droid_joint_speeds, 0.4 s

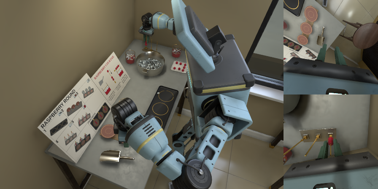R joints 60 79 -51 45 -92 83 -101, 329 -775 945, 1 2 -100, 91 -42 0, 18. L joints 123 62 -89 107 105 -105 48, 415 332 1183, 0 0 -100, -1 100 0, 27. Torso joints 497. Base. Camera 353 790 1970, 0 -68 -74, -100 -2 1

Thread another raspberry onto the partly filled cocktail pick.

[0.00, 0.00, 0.00, -0.01, 0.00, 0.00, 0.00, 0.71, 0.00, 0.00, 0.00, 0.00, 0.00, 0.00, 0.00, 0.75, 0.000, 0.000, 0.000, 0.000]
